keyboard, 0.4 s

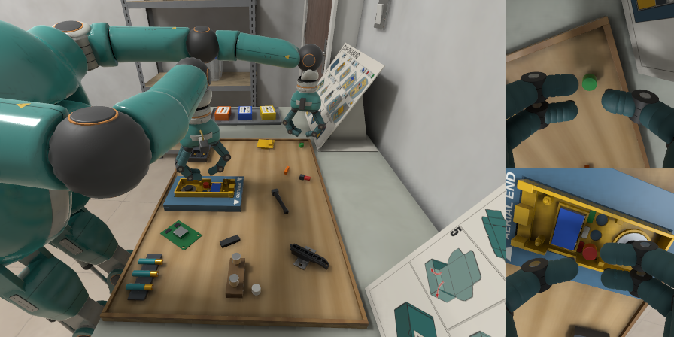R -121 367 547, 0 100 0, -94 0 -34, 16, tips 0 -17 130, 12 16 130, -12 16 131. L 154 382 792, 0 100 -1, 91 -1 -42, 17, tips 0 18 129, 12 -16 131, -12 -17 130. Base. Camera 430, -1 54 84, 100 2 0

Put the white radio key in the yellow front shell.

R> d22 r10 s51 e25 L> x1
